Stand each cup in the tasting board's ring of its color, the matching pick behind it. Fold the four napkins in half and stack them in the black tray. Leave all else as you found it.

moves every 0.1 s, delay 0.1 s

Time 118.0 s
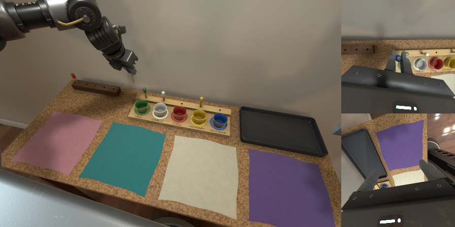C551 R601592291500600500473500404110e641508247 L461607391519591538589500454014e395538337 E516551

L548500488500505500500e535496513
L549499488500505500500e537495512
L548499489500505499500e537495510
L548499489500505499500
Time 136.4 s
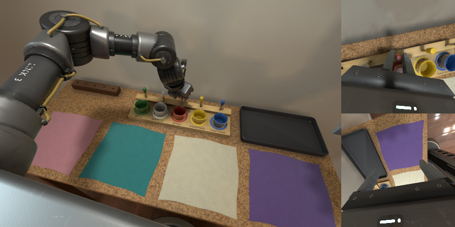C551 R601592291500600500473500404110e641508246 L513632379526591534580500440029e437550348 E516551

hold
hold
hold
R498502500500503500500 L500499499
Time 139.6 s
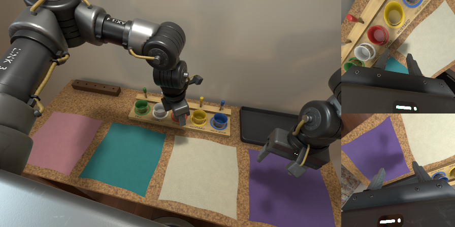C551 R572618295500600500412500548071e623517280 L507622340516598507528503404047e439537346 E516551

R489509502501519500500 L498507479499511503500
R488510501500519501500 L498508479499511503500
R489510501500519501495 L497508479499511504500
R489509501500520500500e488504512 L497507480500511504500
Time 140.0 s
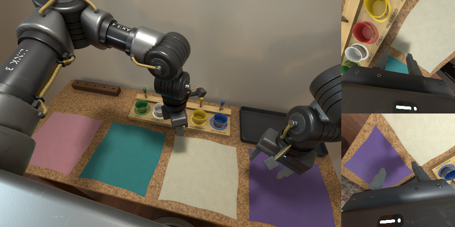C551 R568621295500600500428500570066e619520285 L507625332512599504514503401047e443537346 E516551

R489509501500520500497e486504512 L498507479500511504500
R489509501500519500500e487505512 L498507479499511504500e516494496
R489510501500519500500 L497508479499510504503e518489496
R489510501500520500500 L498507480499510504500e518491496
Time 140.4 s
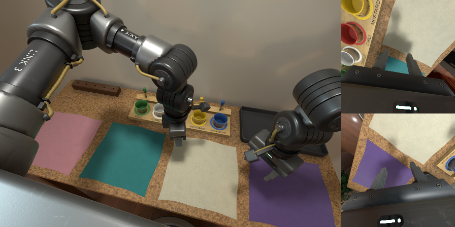C551 R563625296500600500450500587063e615522290 L506628323507600502498502400047e449538346 E516551

R489509501500520500495 L498507480499510504500
R489509501500519500500 L498507480499511503500
R488509501500519500497 L497508480499510503500
R488510501500519500500 L498510484500508503500
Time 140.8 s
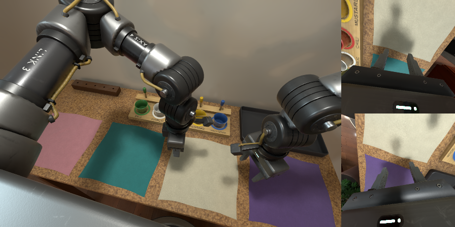C551 R559629296500600500476500597055e610525294 L504631315502600501483501401050e456536344 E516551

R489509501501520500500 L499512488500505502500
R489510501500520500500 L499514492500503501500
R489509502500519500495 L499516495
R489510502500518500500 L499516497
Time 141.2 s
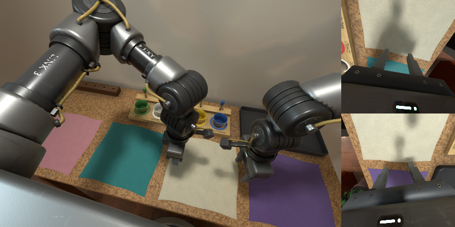C551 R554633297500600500504500600050e605529298 L504636311500600501477501403050e461540344 E516551

R490512501500517500500e489509508 L499516497
R493518500500511500500e491514508 L499515497
R497523500500505500500e494520507 L499514497
R500521500 L500510498
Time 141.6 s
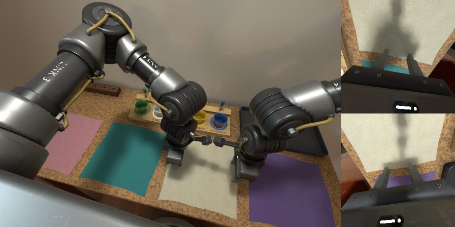C551 R551639297500600500523500597050e601534301 L504643310500600501477500403050e462546344 E516551

R500516500 L500506499
R500508499
hold
R500500500
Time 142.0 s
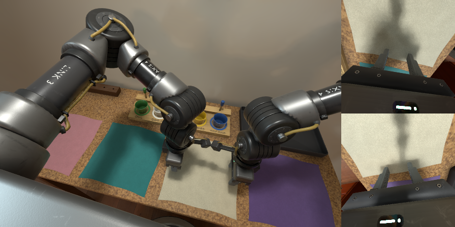C551 R551645297500600500523500597050e600540303 L503645309500600501477501403050e463549344 E516551

R500500500
hold
E492503
E471510
E447517
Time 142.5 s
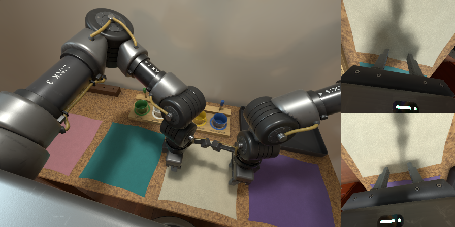C551 R551645297500600500523500597050e600540303 L503645309500600501477501403050e462549344 E516551

E437520
E450516
hold
hold
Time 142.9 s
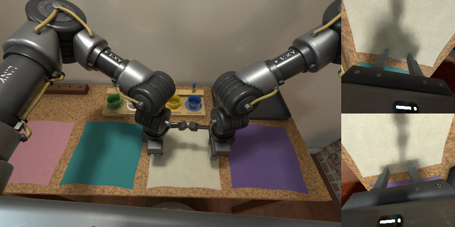C555 R534644309500600500500500600050e580539325 L485644309500600501500501400050e437547334 E502555

hold
hold
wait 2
R500501500
R500502500 L500502500
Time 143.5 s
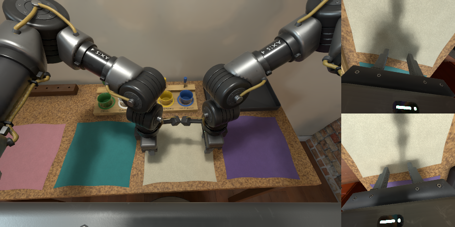C556 R531643310500600500496500600050e577539329 L482644309500600501504501400050e433547331 E500556

R500504500 L500504500
R500506500 L500506499
R500507500 L500507499
R500508500 L500507499
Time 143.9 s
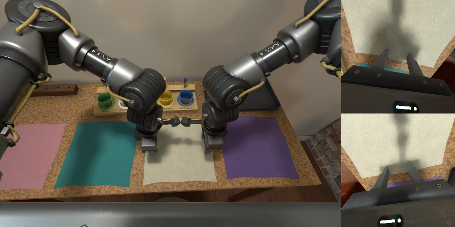C556 R531645310500600500496500600050e577540329 L482645309500600500504500400050e433548332 E500556

R499507500 L501507500
R499507500 L501507499
R500505500 L500505499
R500503500
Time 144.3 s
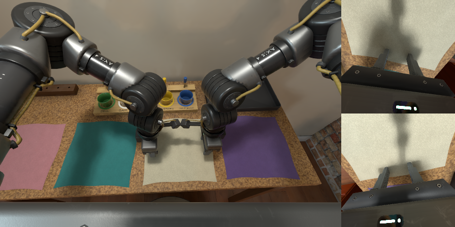C556 R530648310500600500496500600050e576543329 L482648309500600500504500400050e434551332 E500556

L500503500
hold
hold
R500502500500500501495 L500503500500500500495
hold
